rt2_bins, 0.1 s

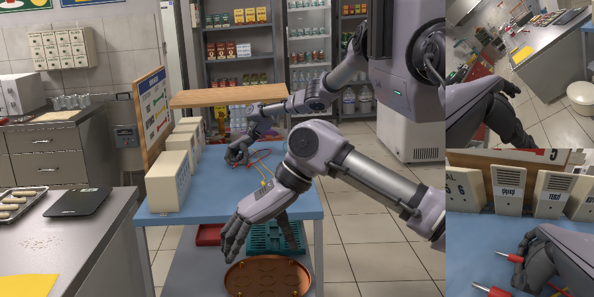R 447 -664 -3, 12 46 -88, 93 -36 -6, 4, tips 17 31 108, 22 57 110, 5 44 74, -11 40 66, -27 37 60. L 413 289 186, 0 0 -100, -100 0 0, 96, tips 15 12 123, 26 -105 124, 5 -106 125, -16 -106 122, -40 -102 103. Base. Camera 445 977 596, 3 -95 -30, -100 0 -9

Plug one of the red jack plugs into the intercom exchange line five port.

0 128 128 128 128 128 128 255 128 131 127 128 125 126 128 128 127 128 128 126 128 127 127 128 128 128 128 128 128 0 128 128 128 128 128 128 128 128 128 128 128 128 128 128 128 128 128 128
